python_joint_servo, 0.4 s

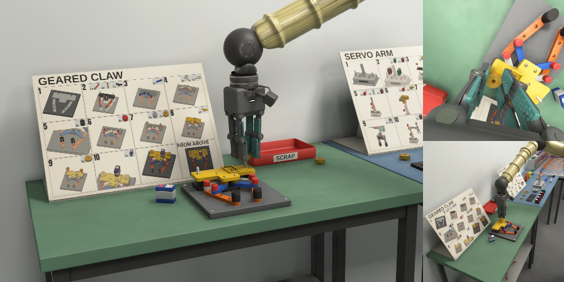R joints 113 32 51 92 -70 -65 -114, 818 -164 847, 0 0 -100, 30 95 0, 24. Torso joints 568. Base. Camera 55 869 1188, 62 -74 -24, -77 -63 -4
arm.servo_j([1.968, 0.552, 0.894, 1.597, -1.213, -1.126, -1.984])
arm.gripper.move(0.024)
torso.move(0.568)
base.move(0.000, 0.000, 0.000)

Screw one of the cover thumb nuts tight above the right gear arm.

arm.servo_j([1.959, 0.549, 0.888, 1.594, -1.218, -1.114, -1.983])
arm.gripper.move(0.001)
